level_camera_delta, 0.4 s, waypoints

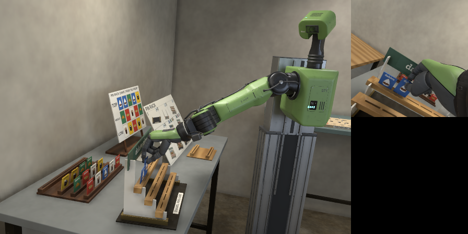R -62 382 954, -37 93 -1, -92 -37 15, 0, tips 21 48 121, 21 60 126, 5 34 76, -9 33 67. Base. Camera 552, 2 23 97, 100 -7 0

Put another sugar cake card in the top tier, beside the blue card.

R501507499499500500500t501506497i500493497m500500501r499499500 B500500500
